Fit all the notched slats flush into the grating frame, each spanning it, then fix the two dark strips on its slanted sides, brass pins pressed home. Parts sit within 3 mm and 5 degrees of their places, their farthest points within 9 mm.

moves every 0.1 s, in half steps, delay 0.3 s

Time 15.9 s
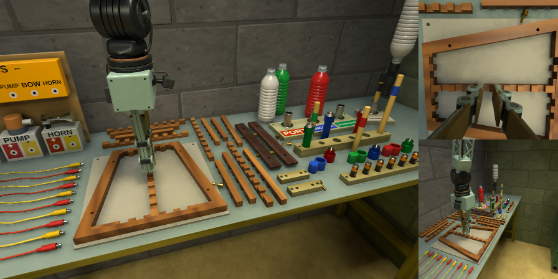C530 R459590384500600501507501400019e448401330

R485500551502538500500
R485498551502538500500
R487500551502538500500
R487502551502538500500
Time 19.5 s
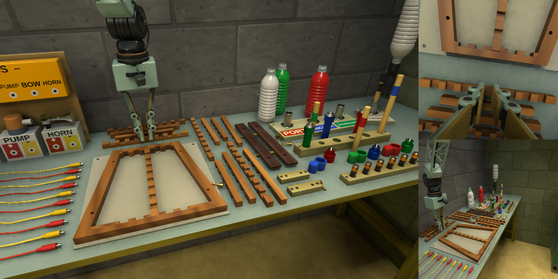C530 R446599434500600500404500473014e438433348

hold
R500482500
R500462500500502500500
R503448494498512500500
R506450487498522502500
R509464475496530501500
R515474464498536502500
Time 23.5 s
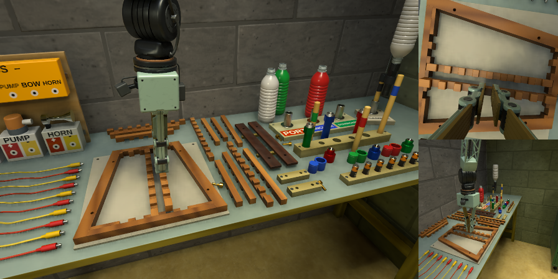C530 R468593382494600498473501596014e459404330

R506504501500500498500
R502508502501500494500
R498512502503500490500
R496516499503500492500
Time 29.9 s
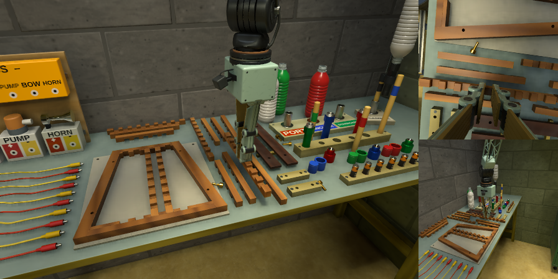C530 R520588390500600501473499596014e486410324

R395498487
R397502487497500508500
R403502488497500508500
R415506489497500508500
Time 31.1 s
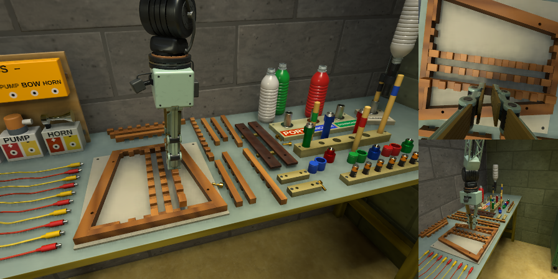C530 R476592384494600498473500596014e464405329

hold
hold
R500502500
R500508500
R500510500500500502500
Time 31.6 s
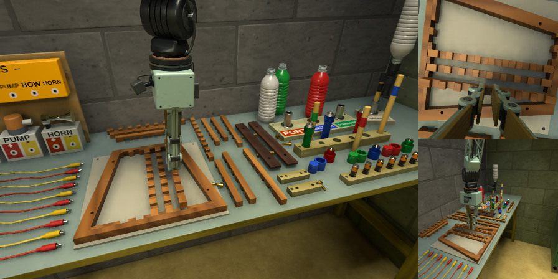C530 R476592384494600498473500596014e464405329

R502506496
R505504495
R506506497
R506504501500500498500
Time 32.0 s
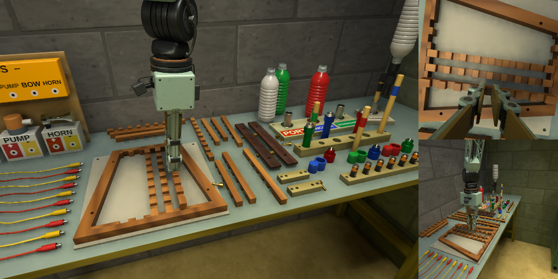C530 R476593384493600498473500596014e465406330

R504508501501500494500
R500510500503500490500
R498514500503500490500
R496514499501500492500
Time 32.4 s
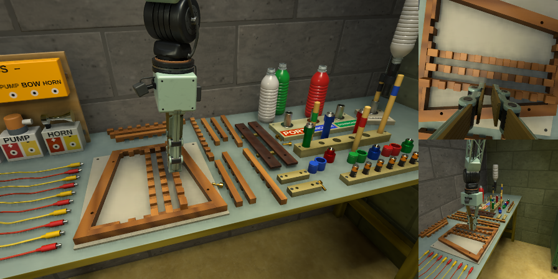C530 R476594384493600498473500596014e465407330

R498516500
R498516500500500498500
R500516500
R500516500
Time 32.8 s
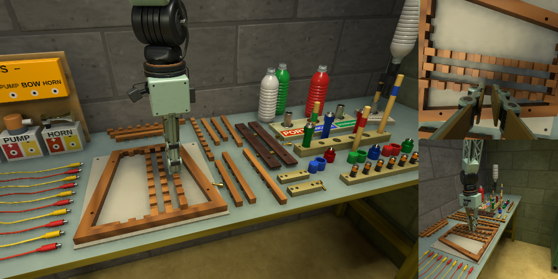C530 R476596384500600499473501596014e461407331

R500516500
R500516500
R500516500
hold
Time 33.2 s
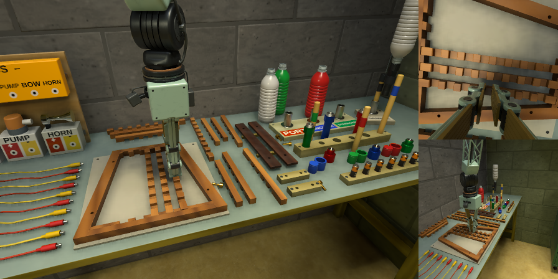C530 R476598384500600500473500596014e462408332

hold
R500508500
R500502500500500500510
R500500500500500500505
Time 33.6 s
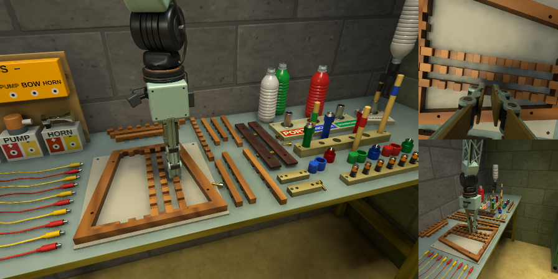C530 R476598384500600500473500596014e462408332

hold
hold
hold
hold
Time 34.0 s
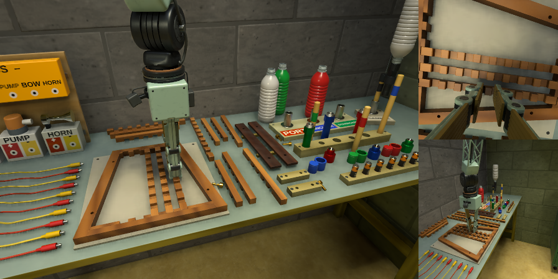C530 R476598384500600500473500596019e462408332

R500498500
R502482502
R503464510
R511458538
R521466571
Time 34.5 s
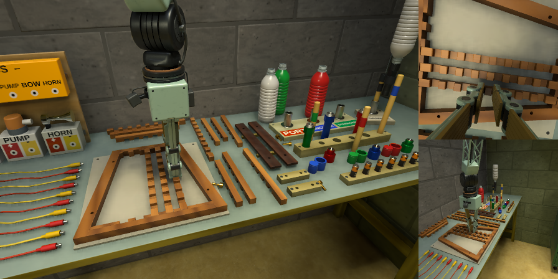C530 R476597384500600500473500596019e461407331

R528484594
R530494601
R529502603
R531502603
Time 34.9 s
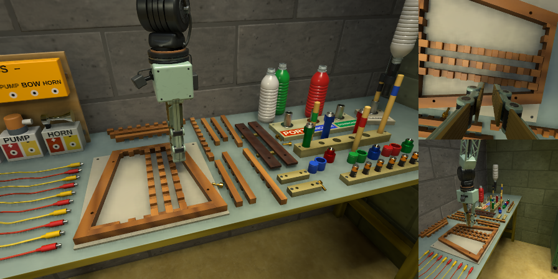C530 R480589396500600499473501596019e462408332

R531502603
R531504603
R528506598
R525510588506502499500
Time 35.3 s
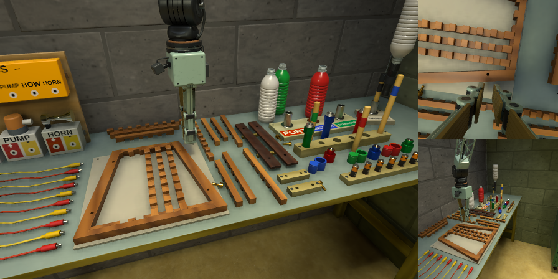C530 R486589418499600498473502596019e464422339

R518520563
R511528538
R506526519
R501520506
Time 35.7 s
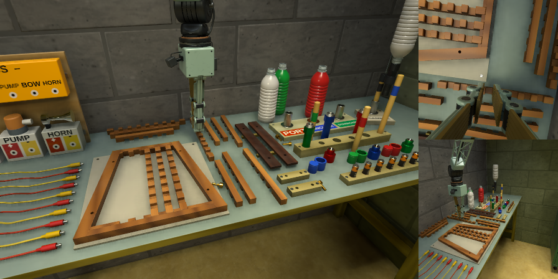C530 R491591435499600498474502596019e466438345

hold
R500502500
hold
hold
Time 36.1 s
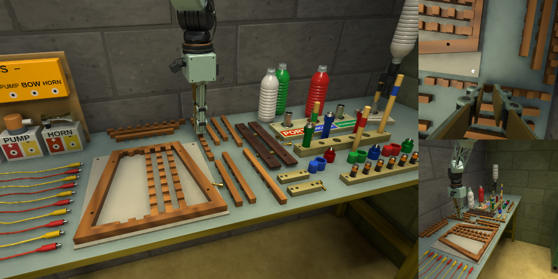C530 R491595437499600499474500596019e466441346

R500510498
R500516498
R500520500
R500516500
R500512500
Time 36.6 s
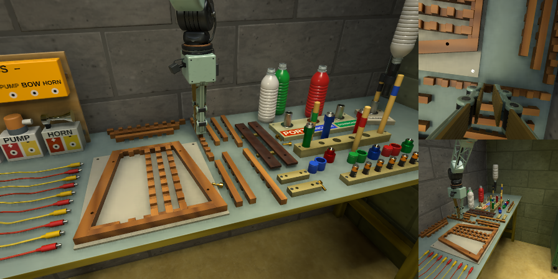C530 R491595438500600500474500596019e466441346

hold
hold
R500500500500500498481
hold
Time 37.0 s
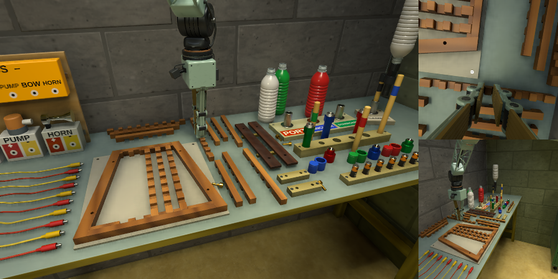C530 R491599438500600500474500596019e466444346

hold
hold
hold
hold
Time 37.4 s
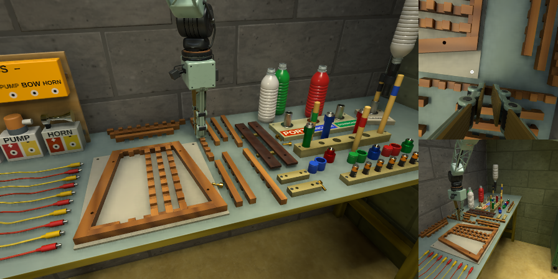C530 R491599438500600500474500597015e466443347

R500482500
R498462498
R492442487500500502500
R483438474
R466454447498500504500
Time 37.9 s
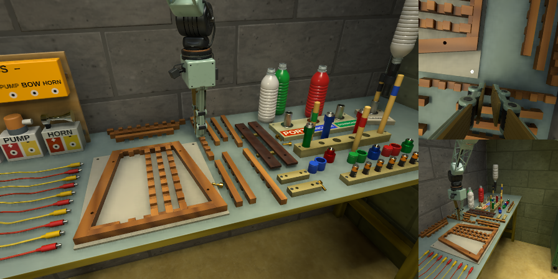C530 R491597438500600500474500596014e466443346

R451476425
R443494412496500503500
R441496410
R443498412493498505500
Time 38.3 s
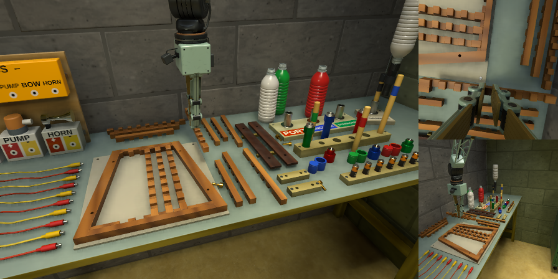C530 R485586427499600502474498596014e462424340

R443502412
R441500410
R441500410495500505500
R441500410
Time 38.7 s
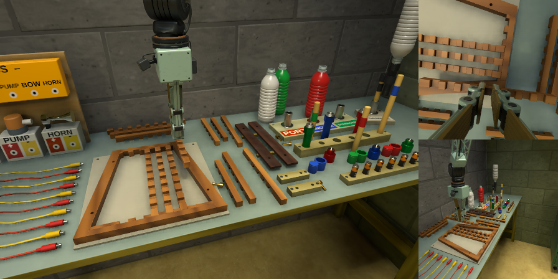C530 R473586408498600501473499596014e457410334

R443502412495500505500
R446504418
R453510425493500505500
R466520449
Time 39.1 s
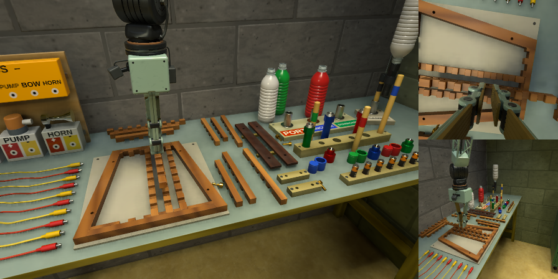C530 R461586389496600501473498596014e452400329

R479528471
R491528489
R499518496
R500508500
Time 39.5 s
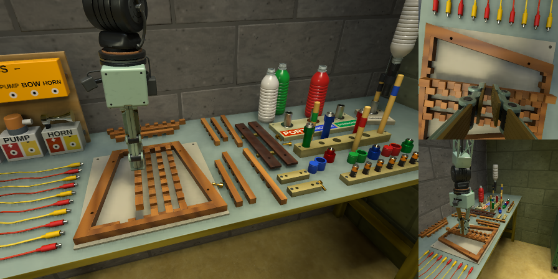C530 R453589378494600499473499596014e449397328

hold
hold
hold
hold
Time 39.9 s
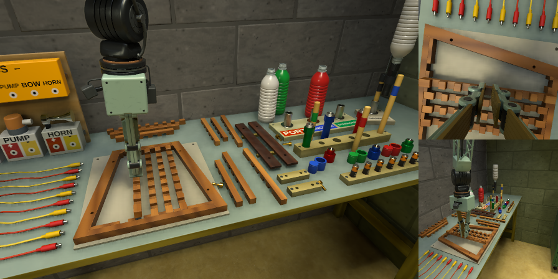C530 R453592377494600498473500596014e449401330

R502504500
R502508500
R502508498
R502504496
R504504497
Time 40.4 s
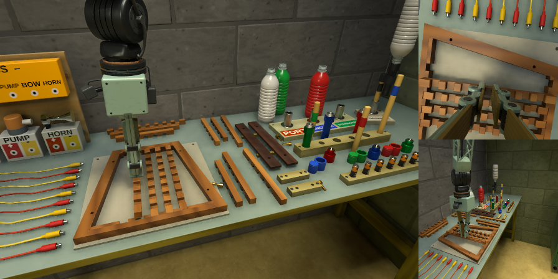C530 R453593377494600498473500596014e449401330

R506504501
R506508501501500496500
R502512500503500492500
R498514500503500490500
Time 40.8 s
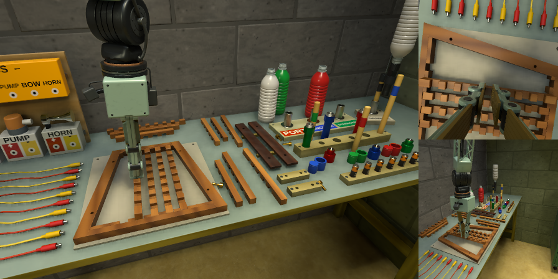C530 R453593377493600498473500596014e450402330

R496516499503500492500
R496516499501500494500
R498516500
R500516500
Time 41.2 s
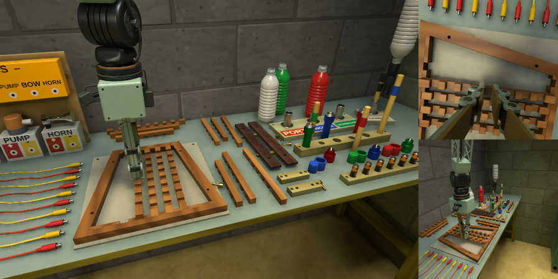C530 R453595377498600500473500596014e446402331

R500516500
R500516500
R500518500
R500516500
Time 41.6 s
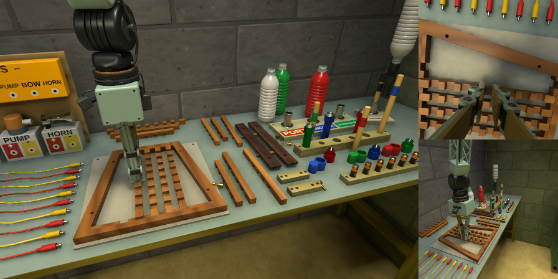C530 R453597377500600500473500596014e446403332

hold
hold
R500508500
R500502500500500500510
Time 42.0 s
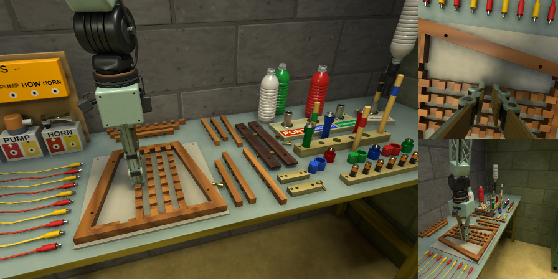C530 R453598377500600500473500596014e445404333

R500500500500500500505
hold
hold
hold
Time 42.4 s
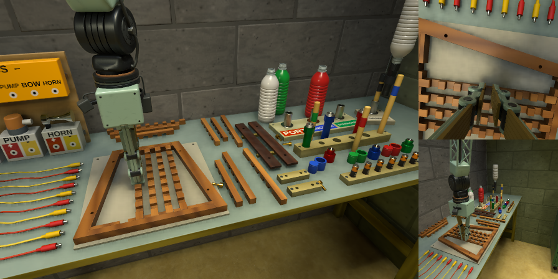C530 R453598377500600500473500596020e446404333

hold
R500496500500498500500
R500480502500494498500
R499462508502488498500
R496456528504476499500
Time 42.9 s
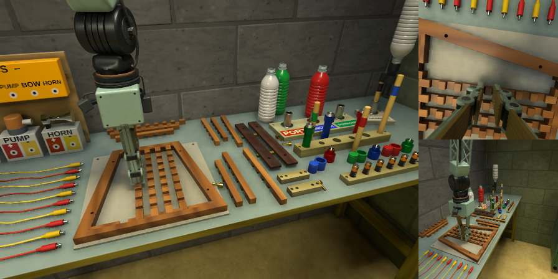C530 R453598377500600500473500596019e446404333

R494464550504466497500
R492480565505464495500
R489490571507462495500
R491500573508462497500
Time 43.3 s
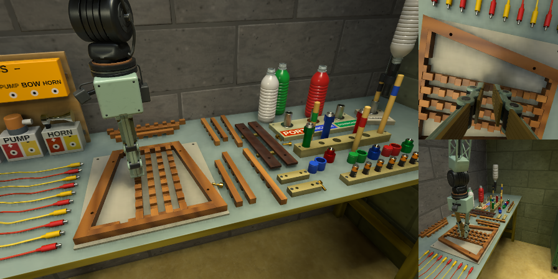C530 R452590381501600503461498592019e444399330

R491500573508462497500
R491500573508462497500
R488500575508462497500
R491500573511462495500
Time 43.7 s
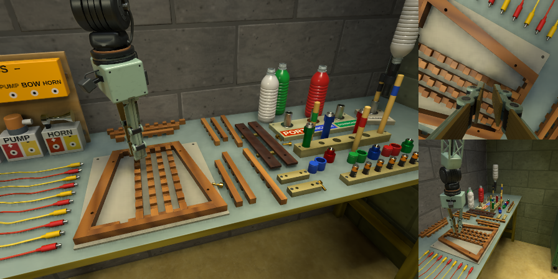C530 R450588396502600507437496577019e440402332

R491500571511462495500
R489502571510462497500
R489502573510464497500
R491500573510462497500
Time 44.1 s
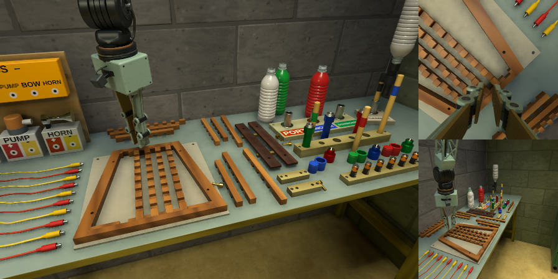C530 R448588411503599512417495556019e439407336

R489500573510462497500
R491500573510462497500
R491500573510462497500
R491502573510462497500
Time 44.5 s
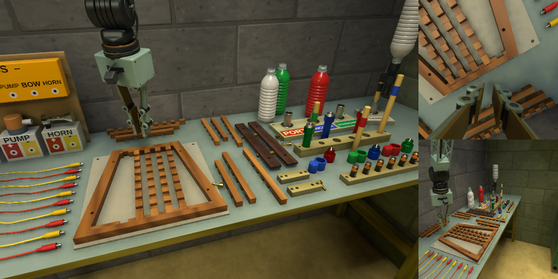C530 R446588427501599517405495531019e438414339

R489502573510462497500
R489502571510464497500
R491508569510464497500
R493520556510468497500
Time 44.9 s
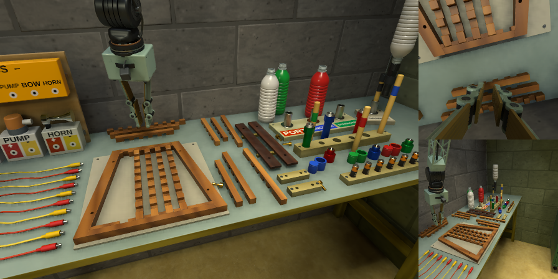C530 R444588441498598521400496506019e438420342

R495530538508472499500
R498528518508484499500
R499520506506494501500
R498508500
